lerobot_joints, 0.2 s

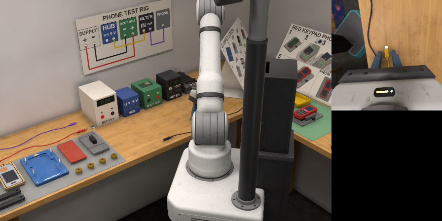R joints 81 36 118 23 41 -149, 182 -398 14, 22 26 -94, 75 -66 -1, 28. Torso joints 450. Base. Camera -111 1157 976, 23 -84 -50, -97 -24 -4
{"j1.pos": 80.8, "j2.pos": 35.9, "j3.pos": 118.1, "j4.pos": 22.8, "j5.pos": 41.3, "j6.pos": -148.7, "grip.pos": 25, "t1.pos": 449.9, "forward.pos": 0.0, "left.pos": 0.0, "turn_left.pos": 0.0}

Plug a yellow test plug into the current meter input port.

{"j1.pos": 80.8, "j2.pos": 35.9, "j3.pos": 118.1, "j4.pos": 22.8, "j5.pos": 41.3, "j6.pos": -148.7, "grip.pos": 0, "t1.pos": 449.9, "forward.pos": -0.2, "left.pos": 0.0, "turn_left.pos": 0.0}
